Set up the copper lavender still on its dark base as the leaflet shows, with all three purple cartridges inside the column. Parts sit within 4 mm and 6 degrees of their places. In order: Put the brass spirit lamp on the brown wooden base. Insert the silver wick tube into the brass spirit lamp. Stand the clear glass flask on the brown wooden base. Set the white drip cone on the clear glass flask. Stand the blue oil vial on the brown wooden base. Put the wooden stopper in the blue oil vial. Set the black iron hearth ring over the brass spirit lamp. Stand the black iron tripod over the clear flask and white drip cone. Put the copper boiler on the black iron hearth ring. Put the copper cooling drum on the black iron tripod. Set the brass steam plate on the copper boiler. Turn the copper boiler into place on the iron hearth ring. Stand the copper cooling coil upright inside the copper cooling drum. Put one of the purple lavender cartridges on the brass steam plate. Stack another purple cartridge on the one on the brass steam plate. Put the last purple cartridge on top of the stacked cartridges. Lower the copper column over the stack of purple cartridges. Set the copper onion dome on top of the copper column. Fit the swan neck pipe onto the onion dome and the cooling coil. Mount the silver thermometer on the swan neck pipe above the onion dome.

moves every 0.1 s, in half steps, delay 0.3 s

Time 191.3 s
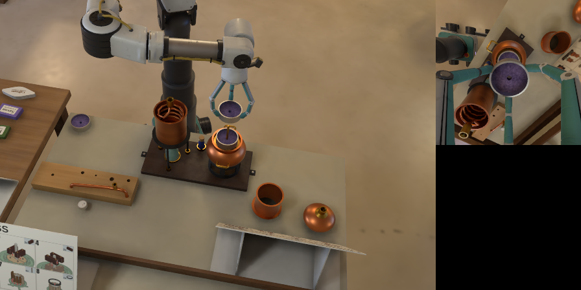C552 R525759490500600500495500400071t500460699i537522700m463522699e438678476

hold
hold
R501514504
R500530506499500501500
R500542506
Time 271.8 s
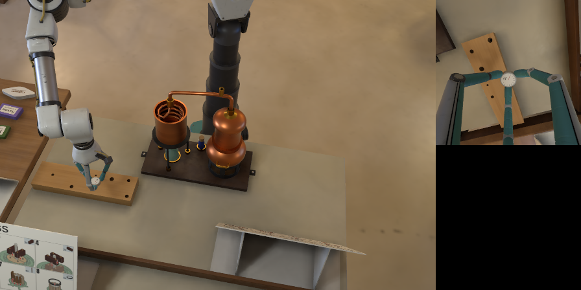C552 R422799446500600500418500442026t500481699i517509699m482510700e392681520

R605402553501474499500
R606404551500474500500i484494495
R607406553500474500500
R609408554501474501500
R609410554503474500500
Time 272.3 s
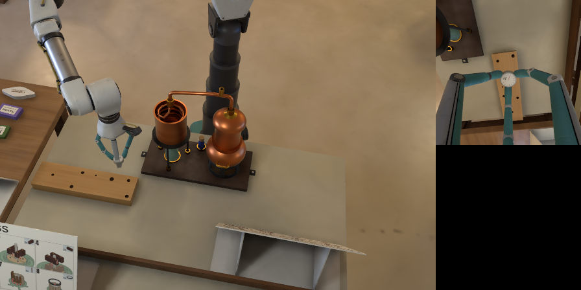C552 R440781455500600500429500430026t500481699i517509699m482510700e391677523

R609410554503474500500
R609410554501474499500
R610410553500476500500e527504450
R610410553500474500500e536506442
R610410553500474500500
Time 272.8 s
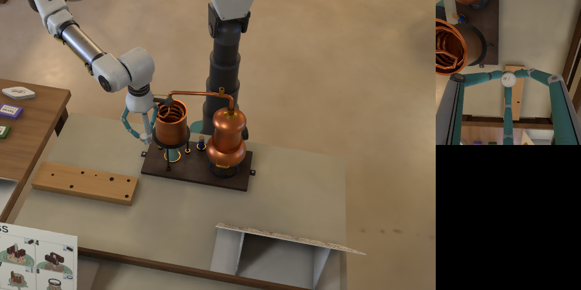C552 R461763465500600500442500418026t500481699i516510699m482510700e392677519

R609410554501474501500
R609410554501476501500
R609410554501474501500
R609410554501474499500
R606414554501476499500i485492495m516494494
